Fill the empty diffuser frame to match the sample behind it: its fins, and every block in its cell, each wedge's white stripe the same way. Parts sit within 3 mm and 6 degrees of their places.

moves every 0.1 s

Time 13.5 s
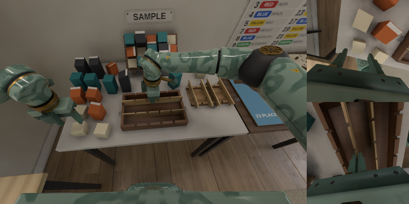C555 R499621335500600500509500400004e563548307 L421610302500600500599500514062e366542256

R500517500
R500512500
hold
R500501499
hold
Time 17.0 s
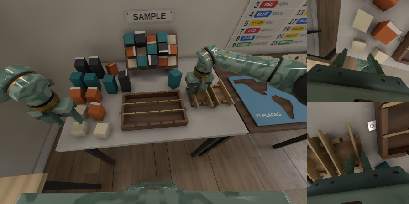C555 R551625351500600500400500492021e597553296 L421610302500600500599500514062e366542256

R500506500
R500503499500500500479
hold
hold
hold
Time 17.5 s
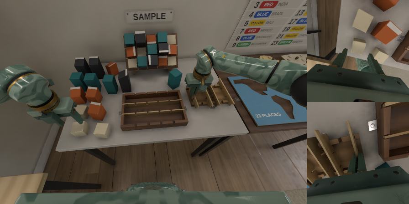C555 R551626351500600500400500492004e596554297 L421610302500600500599500514062e366542256

R500497500
R500483500
R500467500
R500453499
R496446498e505475501
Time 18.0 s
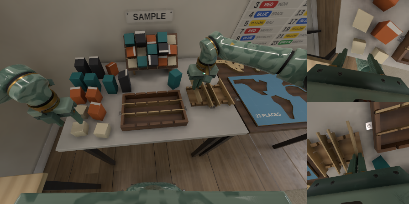C555 R551611351500600501400500492004e598548297 L421610302500600500599500514062e366542256

R483449493
R468460488
R455476485
R447490482
R444501481
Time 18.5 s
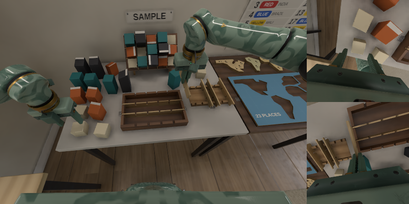C555 R530597343500600500400500492004e591540301 L421610302500600500599500514062e366542256

R444507481
R445510481
R445512481
R446513481
R446513481
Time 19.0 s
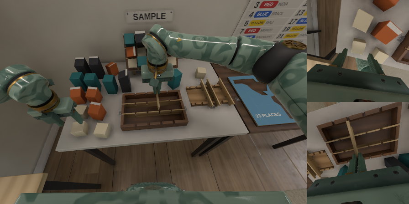C555 R500603334500600500400500492004e569545307 L421610302500600500599500514062e366542256

R446513482
R448515483
R459519486
R473520491
R487515495
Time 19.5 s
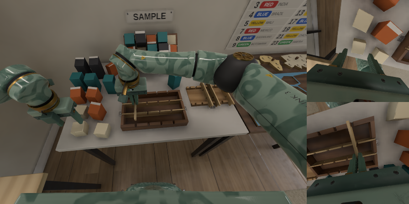C555 R479612327500600500400500492004e548551306 L421610302500600500599500514062e366542256

R497507499
R501502500
hold
hold
R500505500
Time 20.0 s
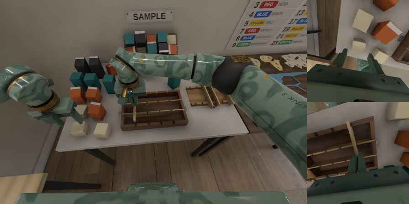C555 R479614327500600500400500492004e547552305 L421610302500600500599500514062e366542256

R501510500
R501513499
R500513499
R500517500
R500520500e499516495
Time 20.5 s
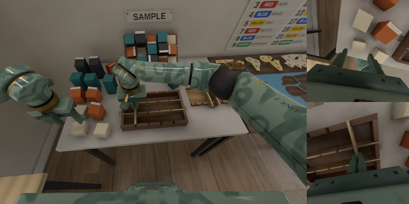C555 R479622327500600500400500492005e547556304 L421610302500600500599500514062e366542256

R500517500
R501515501
R501514501
R501509501500499501500
hold
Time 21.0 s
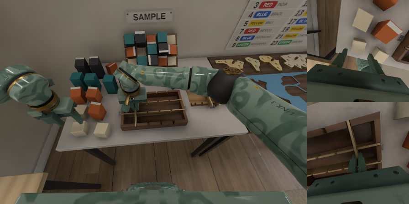C555 R479624327499600501400499492004e546560304 L421610302500600500599500514062e366542256

hold
R500503500
R500498500500500500500
R500495500498500500500
R500491500495500500500
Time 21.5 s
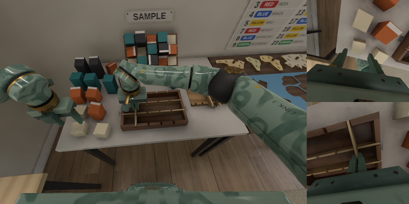C555 R479623327499600499400499492004e547559303 L421610302500600500599500514062e366542256

R500490499494499499500
R500492499494499499500
hold
R500498500499500500500
hold
hold
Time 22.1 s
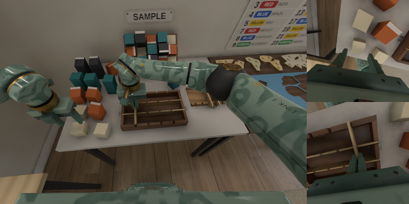C555 R479620327500600492400499491004e545557304 L421610302500600500599500514062e366542256

R500500499498500500500
R500501499497500501500
R500502499497500501500
R501502500497500500500
R500503500
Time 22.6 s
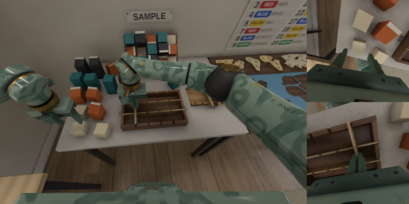C555 R479621326499599487400498491004e544557303 L421610302500600500599500514062e366542256

R500503500
hold
hold
hold
R500502500
R500504500500501500500
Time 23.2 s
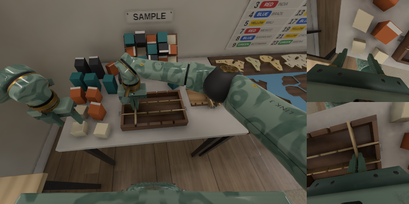C555 R479622327500599487400498491004e543558303 L421610302500600500599500514062e366542256

hold
R500501500
R501501499
R501502499
hold
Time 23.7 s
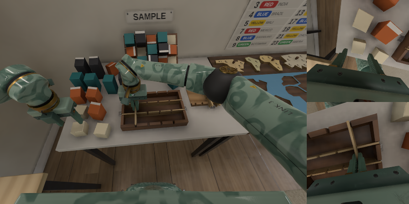C555 R479624326499599487400498492004e544559303 L421610302500600500599500514062e366542256

R500500499
R500501499
R500503500
hold
hold
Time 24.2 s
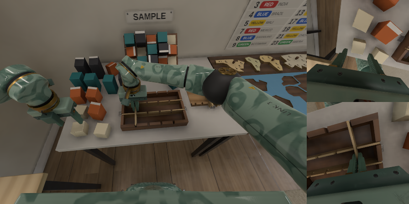C555 R479625326500599487400498492004e543559303 L421610302500600500599500514062e366542256

hold
R500503500
R500507500
R500507500
R500505500
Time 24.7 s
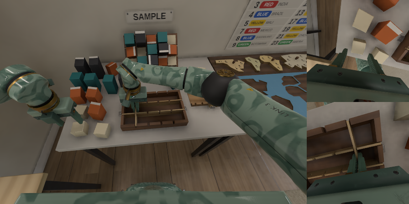C555 R479627327500599487400499492004e543560302 L421610302500600500599500514062e366542256

hold
R500502500
hold
hold
R500501500
R500500500500500500517
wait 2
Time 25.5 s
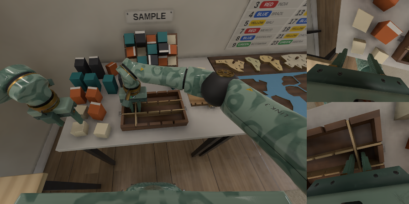C555 R479627327500599487400499492021e543561302 L421610302500600500599500514062e366542256

hold
R500496499
R500484499
R503471501
R516463504501500500500
